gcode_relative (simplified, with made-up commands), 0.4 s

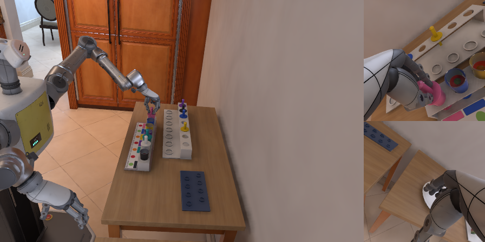R 406 -387 226, 0 0 -100, 100 0 0, 104, tips 9 -10 133, 25 112 135, 7 113 135, -11 113 131. L 536 496 119, 1 -2 -100, -100 -6 -1, 10, tips 16 -33 134, 27 -60 136, 6 -58 135, -12 -46 60. Base. Camera 728 -884 908, 0 86 -52, 99 6 10

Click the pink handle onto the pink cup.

T2 G91 G1 X0.1 Y-0.5 Z-0.3 A0.0 B0.0 C0.0 S36.6
T2 M100 (thumb) -2.1 12.3 0.1
T2 M100 (index) -1.0 -17.7 -1.1
T2 M100 (middle) 0.5 -17.9 0.0
T2 M100 (ring) 0.0 0.8 5.8
